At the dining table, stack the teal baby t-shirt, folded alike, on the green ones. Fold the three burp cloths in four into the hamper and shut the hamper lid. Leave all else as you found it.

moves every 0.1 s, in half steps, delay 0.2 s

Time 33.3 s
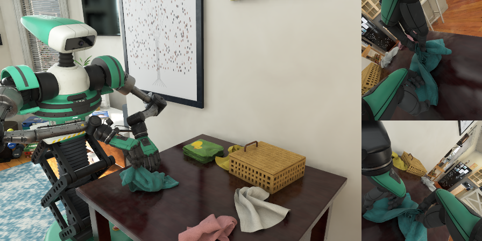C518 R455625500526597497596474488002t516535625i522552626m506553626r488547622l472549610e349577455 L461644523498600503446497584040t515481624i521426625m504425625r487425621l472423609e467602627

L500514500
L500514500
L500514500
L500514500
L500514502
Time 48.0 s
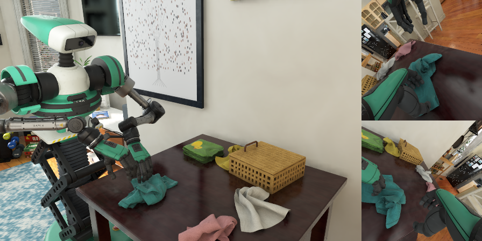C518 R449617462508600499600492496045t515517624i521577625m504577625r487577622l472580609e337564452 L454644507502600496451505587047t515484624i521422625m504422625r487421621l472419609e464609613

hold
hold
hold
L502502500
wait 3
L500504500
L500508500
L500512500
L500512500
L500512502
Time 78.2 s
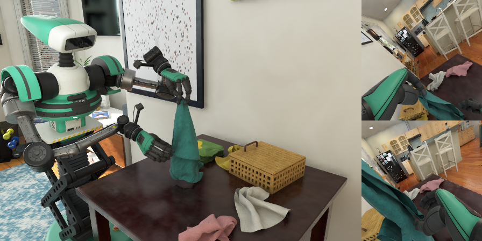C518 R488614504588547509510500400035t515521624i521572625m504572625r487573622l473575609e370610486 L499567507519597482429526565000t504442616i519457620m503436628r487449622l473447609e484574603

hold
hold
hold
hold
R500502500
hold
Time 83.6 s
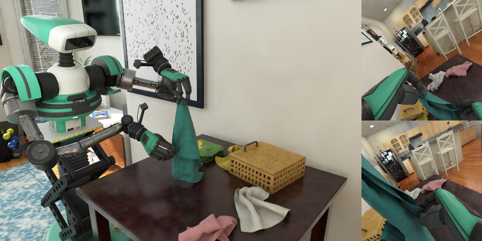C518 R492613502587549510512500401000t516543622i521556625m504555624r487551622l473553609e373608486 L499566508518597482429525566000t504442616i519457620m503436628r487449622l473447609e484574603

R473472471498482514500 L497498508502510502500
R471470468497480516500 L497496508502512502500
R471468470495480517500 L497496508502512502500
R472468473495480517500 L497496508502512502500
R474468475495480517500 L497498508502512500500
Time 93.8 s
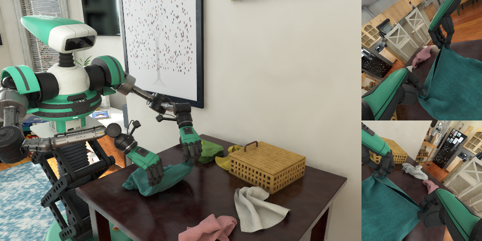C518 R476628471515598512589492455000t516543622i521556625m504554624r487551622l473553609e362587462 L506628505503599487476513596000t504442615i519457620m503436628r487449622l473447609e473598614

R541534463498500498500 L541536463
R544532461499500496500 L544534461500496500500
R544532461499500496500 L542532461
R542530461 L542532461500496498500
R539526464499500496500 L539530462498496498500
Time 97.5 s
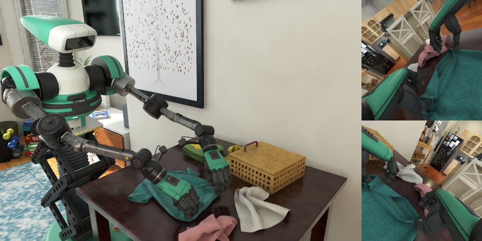C518 R501642449520598508588485455040t515519624i521574625m504574625r487575622l472577609e391583481 L530642481504599485470515594040t515481624i521425625m504425625r487425622l472423609e470591576

R487452506490500500500 L499454516494498499500
R481458505491498503500 L502458523
R475462506495498503500 L501462529502496502500e516490535
R466468506499498506500 L498466534504496503500
R456470506499496506500 L495468538506496501500
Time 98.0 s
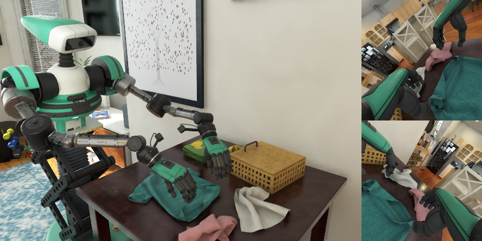C518 R498629450521598498588481456050t515515624i521579625m504579625r487580622l472582609e383581471 L530629485506598481469520593050t515486624i521421625m504420625r487420622l472418609e474592585

R448472505499496506500 L492474543506496501500
R442474506501496508500 L491474551506496503500
R433478508501496508500 L492478557506496503500
R425482509501496508500 L489480563506498503500
R419486508501496508500 L486486567506498503500
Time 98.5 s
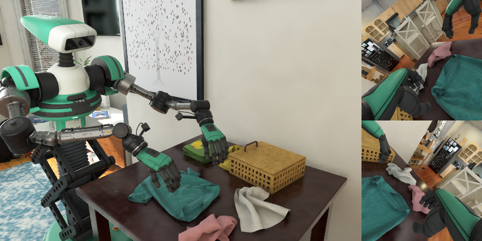C518 R484620451515599498590485459050t515515624i521579625m504579625r487580622l472582609e371579463 L528621498505599486465515593050t515486624i521421625m504420625r487420622l472418609e477592597

R419492508499496508500e432486474 L486490567504496503500
R424496507499498506500 L487494563504496503500
R436498507501498506500 L489498553504498503500
R450500505 L493500539504500503500
R473502503 L496502522
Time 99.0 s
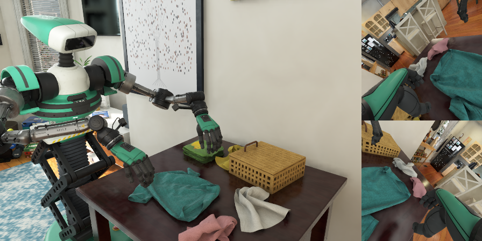C518 R463617453510599496592490461050t515515624i521579625m504579625r487580622l472582609e352578456 L525617515504599490462511592050t515486624i521421625m504420625r487420622l472418609e477591614

R492504501 L501502508502500500500
L500502500
hold
hold
hold
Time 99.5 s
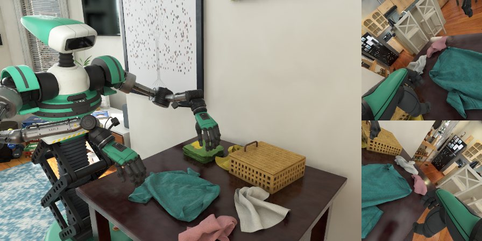C518 R458617454508600497592491462050t515515624i521579625m504579625r487580622l472582609e346577455 L524617519503600492462509592050t515486624i521421625m504420625r487420622l472418609e477591619

Rt500499500i500501501
Rt500493501i500508502m501505501r500494498l500498500
Rt500484501i501515501m501513501r501477488l503483498
Rt500478499i502521498m502521500r502462465l506462483
Rt500481498i502515498m502521499r502471455l506460460
Ri501509499r502487461l504478455
Ri501504499r501498480l501496471
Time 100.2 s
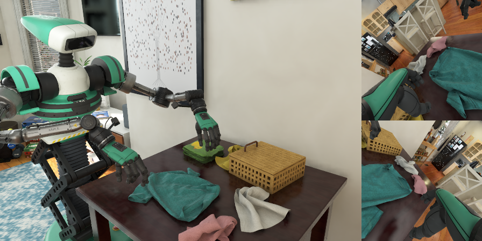C518 R458617454508600497592491462080t515499625i522595626m505592626r488553606l474560605e347577455 L524617519503600492462509592050t515486624i521421625m504420625r487420622l472418609e477591619

Rl500501492
Rm500501500r500500498l501500498
Rr500500499l500500498 Lt500501500i500499500
Rr500500499l500501498 Lt500506501i501492502m500496501r500506498l500501500
Lt500516501i501484502m501487502r501523488l502517498
Lt500522499i502478499m502479501r502535469l506537483
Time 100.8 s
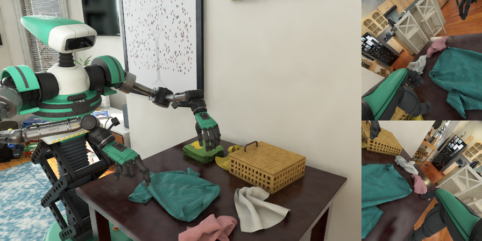C518 R458617454508600497592491462096t515488623i524602626m506606625r490540567l479538560e347577455 L524617519503600492462509592051t515486624i521420625m504420625r487421622l472418609e477591619

Lt500519498i502486498m502479499r503531455l507539461
Li501491497r502515460l503522457
hold
Ll500499488
Lm500499500r500500498
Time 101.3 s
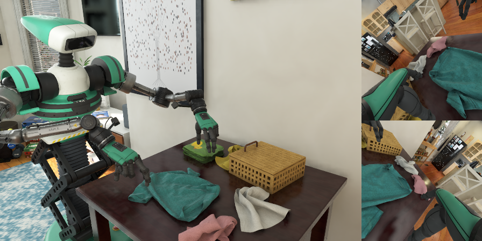C518 R458617454508600497592491462096t515488623i524602626m506606625r490540566l479539560e347577455 L524617519503600492462509592096t515510623i523397625m506396626r490460575l479462572e477591619

Lr500499499
Ll500500499
R500502502500498500500t500509501i500498500m500496500 Lt500491502i500509502m500504500
R499502506500492500500t500514501i500492500m500490500 L496504501500498500500t500486502i500515502m500510500
R496504511500486500500t500515501i500492500m500488500 L493506503498496500500t500485501i500515501m500512500
R495504519500482502500t500512500i500494499m500488500 L493508503498494500500t500490500i500511500m500512500
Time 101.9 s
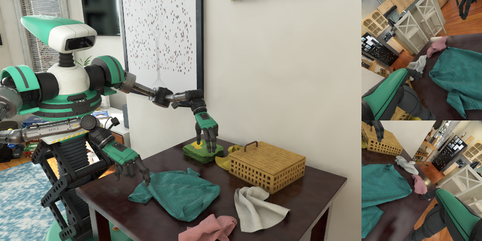C518 R458617454508600497593491463093t515493624i524599627m506604625r490540566l479539560e347577455 L524617519503600492462509592094t515507624i523400625m506396625r490460566l479461560e477591619

R494504523500478502500t500513500i500493499m500488500 L491510504500494500500t500492500i500510500m500512500
R494506523500474500500t500512500i500491499m500488500 L489512504500494500500t500490500i500511500m500512500
R493510525500472500500t500506500i500490500m500488500 L489514504498492498500t500490500i500509500m500512500
R495510526500472502500t500503500i500490500m500495500 L487514504498492500500t500492500i500504500m500505500
R495510528500472502500t500502500i500495500m500495500 L489514504500492500500t500498500i500502500m500505500
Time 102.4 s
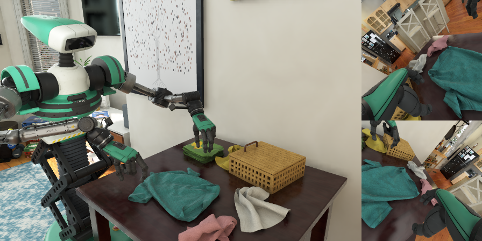C518 R456618460508600498598492483055t515514624i524585625m506584625r490540566l479539560e345577455 L521619520504600491457510590055t515489625i523420626m506416626r490459566l479461560e476591621

R495512526500472502500t500499500i500500499m500498500 L489514504500492500500t500502500m500501500
R495514526500470502500t500506499i500498499m500495499r500500498l500500499 L489516504498492500500t500497499i500503499m500504499r500500499l500500499e498496512
R497514526500470500500t500499500i500499500m500499500r500500499 L489516504498494500500t500499500i500501500m500502500
R497516526502472500500t500506499i500496500m500497499 L489516504500494500500t500496500i500501500m500502500
R498518524502472502500t500499500i500500501m500501500r500500501 L489516502500492500500t500499500i501499500m501500500l501500500
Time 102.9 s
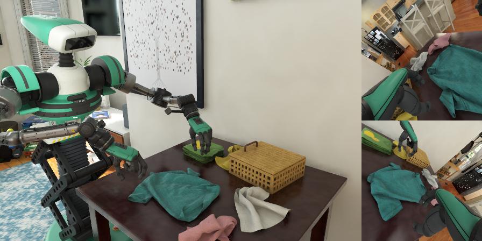C518 R455620467507600500599493510044t515518624i523578625m506576625r490540565l479539559e344578455 L518623521505599490450511586044t515483625i523425625m506423625r490459566l478461560e474592625

R498516522500472502500l500500501e510498500 L489518502498492500500
R498516524500472502500i500501500e510498500 L489518504498492498500t500501500i500499500r500500501
R498516524500472502500e512502502 L489518504500492498500
R498518522500472502500 L489518502500494500500
R500518522500472500500 L489518502500494500500m499500500
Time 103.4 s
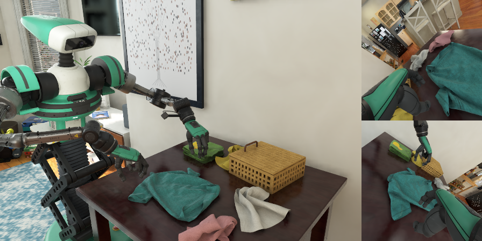C518 R455624473505600502594494534044t515517624i524577626m506576625r490540566l478539560e346579455 L516626522507599490445512582043t515482625i524424625m507424625r490460566l479461559e473594627

R502520523500472500500 L489520504500494500500
R500520522500472502500 L489520502500494500500
R500522520500472502500 L491522503500494500500
R500526520500472500500 L491524503500496500500
R502528521500470500500 L489524502500496500500
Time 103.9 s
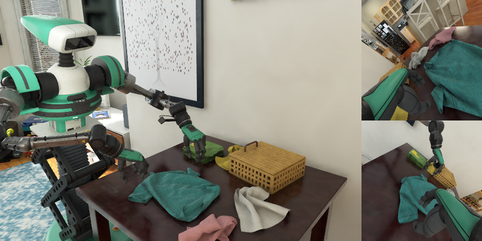C518 R454629480504600503580496560044t515517624i524577625m506577625r490540566l478539560e351581457 L513632523508599490439513579044t515483625i523424625m506424625r490460566l479461559e471596628

R502528521500472502500 L489524502500496500500
R502530521498472502500 L491524503500494500500
R503530519498472500500 L491524503500494500500
R503528517500474500500 L491524503500496500500
R501526514500478502500 L494520501500496500500
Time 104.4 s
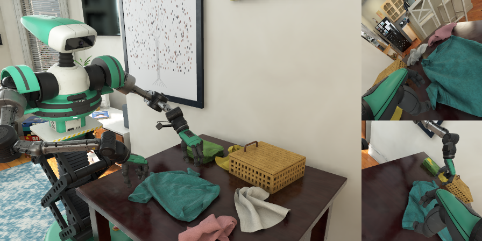C518 R455637486503600503561496579045t515517624i524577625m506577625r490540566l478539560e358585460 L511638523508599491436512576044t515483625i523424625m506424625r490460566l479461559e469598629

R502522513500484502500 L496516501
R503514509500490500500 L496512501500498500500
R501508504500494500500
hold
hold
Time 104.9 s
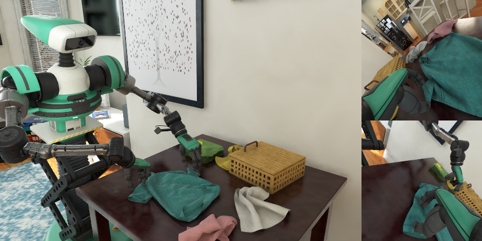C518 R455641489502600503548496588045t515517624i524577625m506577625r490540566l478539560e364587463 L509642524508599491434512574044t515483625i523424625m506424625r490460566l479461559e467601629

R500504498 L501504504t500501500i500499500m500499500
R500508498 L501506508t500503500i500497500m500497500
R500512500e499494496 L500508510
R498514500 L500510510
R498514498 L499514506
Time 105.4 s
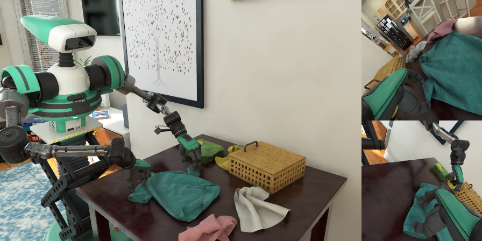C518 R456643489501600503547496588045t515517624i524577625m506577625r490540566l478539560e364588464 L509642525508599491434512574047t515484625i523422625m506422625r490460566l479461559e467600630

R500514500 L500514502
R500514500 L500516500
R500514500 L500518500
R500512500 L498516500
R500510500 L498510500
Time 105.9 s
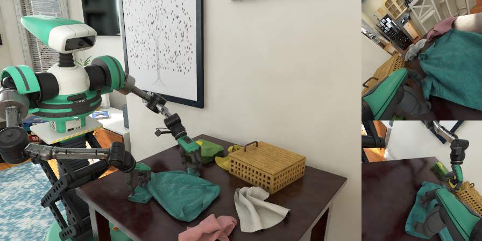C518 R455646489501600503547496588045t515517624i524577625m506577625r490540566l478539560e364588464 L509645526508599491434512574050t515485625i523421625m506421625r490460566l479461559e466601631

L500506500
hold
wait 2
R500502500 L500504500
R500506500 L500506500
R500510500 L500508500
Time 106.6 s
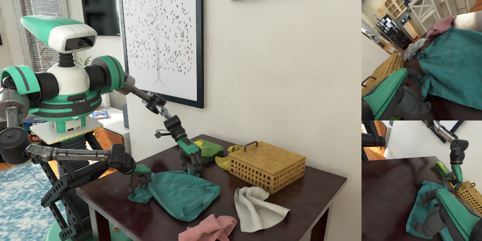C518 R455647489501600503547497588045t515517624i524577625m506577625r490540566l478539560e364589464 L509647526508599491434512574050t515485625i523421625m506421625r490460566l479461559e466602630

R500510500 L500510500
R500510500 L500512500
R500510500
R502510500
R502512500
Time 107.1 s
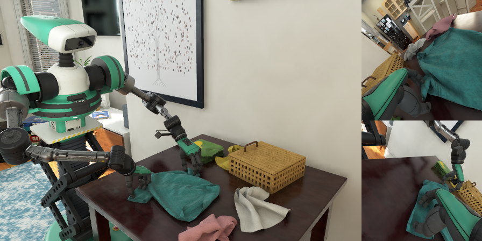C518 R455649489502600503547497588045t515517624i524577625m506577625r490540566l478539560e365589464 L509648526508599491434512574050t515486625i523421625m506421625r490460566l479461559e466602630

Rt500501500 L500510500t500497500i500501500m500501500
R500512500t500508500i500497500m500497500r500500499l501500499 Lt501492499i500504500m500503500r500500498l500500499
Rt500515498i500493499m500494499r500500497l501500497 Lt501486498i500507499m500506499r500500497l500500497
Rt501518497i499492499m500492498 L502510500t502481497i499509499m500508498r500500497
R500510502t501516497i499492499m500492498r500500497l501500497 Lm500507499r500500497l501500497
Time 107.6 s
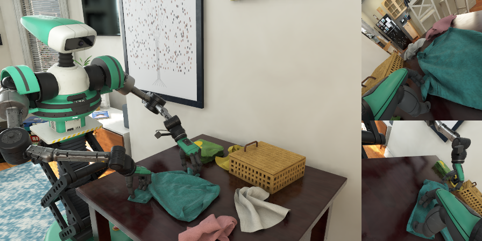C518 R456649489502600502547497588041t515519624i524575625m506575625r490540566l479539559e365590465 L509648526508599491434512574044t515482624i523423625m506423625r490460565l479461559e466602630

Rt501510498i500494499m500494499r500500497l501500497 L502508500t500490498i500506499m500507499r500500497
R498508500t500503500i500495500r500500497 Lt499498500i500504500m500504500r500500497l501499498
Rt500498501i500498500m500499501r500500497l500500498 L500506500t499502501i500502500r500500497l500500498
R498510498t499496502i500499501r500500497l500500498 L500508498t499504502m500500501l500500498
Rt499495502m500500501r500501498l500501498 Lt499505502r499499498l500499499
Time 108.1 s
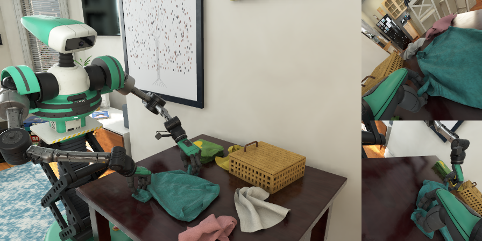C518 R456650489502600503547496588014t516536621i523566624m506566623r490540561l479539555e365590465 L509649526508599491434512574017t516465621i523433624m506433623r490460561l479460555e466602630

Rt499495502l500501499 L500510500t499506502i501500501r499498499l500499500
Rm500500501r499502501l500501501 L500512500r500499501l500499501
Rr499501502l500500502 Lr500500502l500500502
Rt500496501r500500503l500500503 Lm500500501r500500503l500501503
Rt500495501i501500500l500500502 Lt499507502r500500502l500500502
Rt499493501i501502500m500502500r500500502l500500502 Lt499509502i500498500m500498500r500500502l501501502
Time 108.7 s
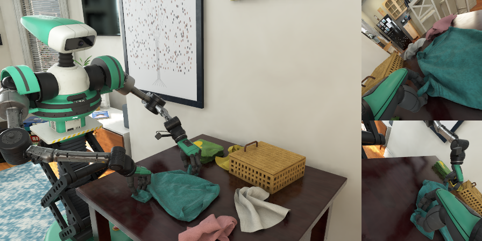C518 R456650489502600503547496588017t516534623i523566625m506565625r490541560l479540554e365590465 L509649525509599490434513574017t516465622i524433625m506433624r490459560l479459554e466602630

Rt499492502i500503501m500503501r500499503l500500502 Lt499511502i500497500m500497500r500501503l501501503
Rt499492502i500503501m500504501r500498503 Lt499512502i500496500m500497500r500501503
Rt500491502i500503501r500499503l500500502 Lt499514502r500500502l500500502
R498512500t500490501i500503500m500503500 Lt499515503i500499500r500500502
Rt500490501i500503500 Lt499516503
